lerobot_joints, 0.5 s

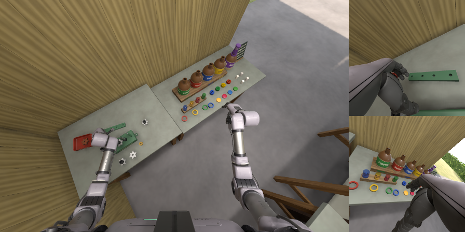R joints 5 15 100 13 -68 3, 514 -351 219, 0 0 -100, 100 0 0, 96, tips 15 -12 123, 26 105 124, 5 106 125, -16 106 122, -40 102 103. L joints -7 21 83 -14 -57 68, 398 497 103, 0 0 -100, -56 -83 0, 69, tips 15 -4 124, 24 -89 125, 5 -89 125, -15 -89 122, -36 -86 110. Torso joints 706. Base. Camera 216 0 954, 36 0 -93, 0 -100 0
{"right_j1.pos": 5.4, "right_j2.pos": 14.6, "right_j3.pos": 100.1, "right_j4.pos": 13.4, "right_j5.pos": -68.1, "right_j6.pos": 2.7, "right_grip.pos": 100, "right_thumb_x.pos": 15.0, "right_thumb_y.pos": -12.0, "right_thumb_z.pos": 123.1, "right_index_x.pos": 25.9, "right_index_y.pos": 105.4, "right_index_z.pos": 124.4, "right_middle_x.pos": 5.0, "right_middle_y.pos": 106.3, "right_middle_z.pos": 125.3, "right_ring_x.pos": -16.1, "right_ring_y.pos": 106.2, "right_ring_z.pos": 121.7, "right_little_x.pos": -39.7, "right_little_y.pos": 102.0, "right_little_z.pos": 103.2, "left_j1.pos": -7.3, "left_j2.pos": 20.5, "left_j3.pos": 82.9, "left_j4.pos": -14.0, "left_j5.pos": -57.2, "left_j6.pos": 68.0, "left_grip.pos": 72, "left_thumb_x.pos": 14.8, "left_thumb_y.pos": -4.3, "left_thumb_z.pos": 124.4, "left_index_x.pos": 24.3, "left_index_y.pos": -88.6, "left_index_z.pos": 125.5, "left_middle_x.pos": 5.0, "left_middle_y.pos": -88.8, "left_middle_z.pos": 125.3, "left_ring_x.pos": -14.5, "left_ring_y.pos": -88.9, "left_ring_z.pos": 122.2, "left_little_x.pos": -36.2, "left_little_y.pos": -85.8, "left_little_z.pos": 110.0, "t1.pos": 706.4, "forward.pos": 0.0, "left.pos": 0.0, "turn_left.pos": 0.0}

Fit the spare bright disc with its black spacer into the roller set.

{"right_j1.pos": 5.4, "right_j2.pos": 14.7, "right_j3.pos": 100.1, "right_j4.pos": 13.4, "right_j5.pos": -68.1, "right_j6.pos": 2.7, "right_grip.pos": 100, "right_thumb_x.pos": 15.0, "right_thumb_y.pos": -12.0, "right_thumb_z.pos": 123.1, "right_index_x.pos": 25.9, "right_index_y.pos": 105.4, "right_index_z.pos": 124.4, "right_middle_x.pos": 5.0, "right_middle_y.pos": 106.3, "right_middle_z.pos": 125.3, "right_ring_x.pos": -16.1, "right_ring_y.pos": 106.2, "right_ring_z.pos": 121.8, "right_little_x.pos": -39.7, "right_little_y.pos": 102.0, "right_little_z.pos": 103.2, "left_j1.pos": -7.1, "left_j2.pos": 18.9, "left_j3.pos": 88.7, "left_j4.pos": -14.0, "left_j5.pos": -61.5, "left_j6.pos": 63.7, "left_grip.pos": 72, "left_thumb_x.pos": 15.4, "left_thumb_y.pos": -4.2, "left_thumb_z.pos": 124.4, "left_index_x.pos": 24.0, "left_index_y.pos": -89.1, "left_index_z.pos": 125.5, "left_middle_x.pos": 5.0, "left_middle_y.pos": -89.2, "left_middle_z.pos": 125.2, "left_ring_x.pos": -14.5, "left_ring_y.pos": -89.1, "left_ring_z.pos": 122.2, "left_little_x.pos": -37.2, "left_little_y.pos": -88.9, "left_little_z.pos": 108.9, "t1.pos": 706.4, "forward.pos": -0.1, "left.pos": -0.2, "turn_left.pos": 0.0}
